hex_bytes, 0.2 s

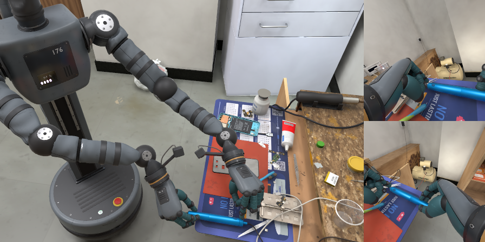R 33 798 383, 64 77 0, 1 0 -100, 9, tips 14 31 124, 23 55 125, 5 56 125, -10 43 56, -22 42 51. L 167 775 371, 1 82 -57, -44 52 73, 0, tips 21 -44 80, 17 -47 124, 7 -44 74, -10 -40 67, -22 -39 60. Camera 820, 0 73 69, 100 0 0

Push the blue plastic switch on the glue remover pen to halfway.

800800800800800800FFF800800800800800800800800800800800800800800800800816807800800800FFF800800800800800800800800800800800800800800800
